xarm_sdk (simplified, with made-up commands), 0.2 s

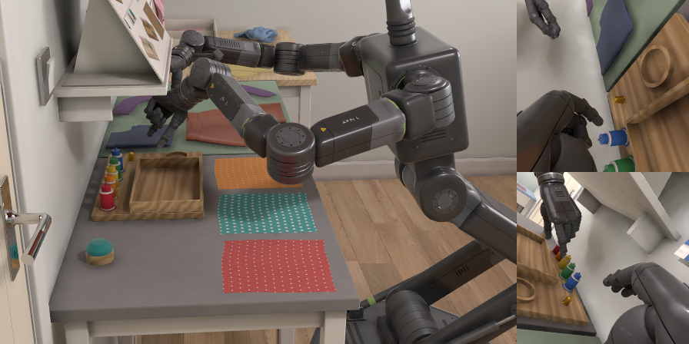R 641 -259 909, 27 50 -82, 39 72 57, 96, tips 15 -12 123, 21 106 124, 4 106 125, -13 107 122, -28 104 102. L 652 5 890, 56 18 -81, -30 95 0, 47, tips 15 -4 125, 15 -89 125, 6 -44 74, -10 -41 66, -21 -40 59. Base. Camera 580 1683 1478, -9 -92 -38, -99 10 0
right.set_servo_cartesian([641.1, -259.5, 909.1, 145.1, -0.1, 151.3])
right.set_gripper_position(850)
right.move_thumb(15.0, -12.1, 123.1)
right.move_index(21.1, 105.7, 124.2)
right.move_middle(4.0, 106.3, 125.3)
right.move_ring(-12.5, 106.7, 121.6)
right.move_little(-28.2, 104.4, 102.2)
left.set_servo_cartesian([652.3, 4.8, 890.3, 180.0, 36.2, -162.6])
left.set_gripper_position(420)
left.move_thumb(14.9, -4.1, 124.5)
left.move_index(15.0, -89.4, 125.4)
left.move_middle(5.7, -43.6, 74.2)
left.move_ring(-10.3, -40.6, 66.3)
left.move_little(-21.3, -39.6, 59.2)
base.move(0.0, 0.0, 0.0)

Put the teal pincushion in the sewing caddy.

right.set_servo_cartesian([641.0, -259.5, 909.2, 145.1, -0.1, 151.3])
right.move_thumb(14.9, -12.0, 123.1)
left.set_servo_cartesian([652.2, 4.8, 890.3, 180.0, 36.2, -162.6])
left.set_gripper_position(501)
left.move_thumb(14.9, 2.9, 124.5)
left.move_index(18.5, -96.9, 125.4)
left.move_middle(5.2, -51.1, 97.2)
left.move_ring(-10.4, -40.6, 66.4)
left.move_little(-20.9, -39.6, 59.2)
